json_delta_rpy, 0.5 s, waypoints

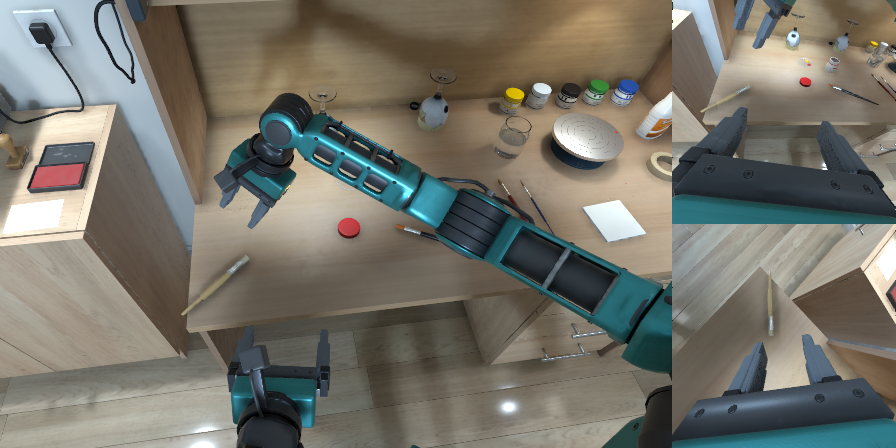R 683 -142 191, 32 30 -90, 92 13 37, 49. L 469 -13 191, 50 -71 -50, -82 -57 0, 94. Camera 294 125 771, 34 -48 -81, -80 -60 2

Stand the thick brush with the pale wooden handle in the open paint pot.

{"right": {"position": {"x": 19.4, "y": 83.4, "z": -10.8}, "rotation": {"roll": 17.7, "pitch": 18.8, "yaw": -40.0}}, "left": {"position": {"x": 0.0, "y": 0.0, "z": 0.2}}}
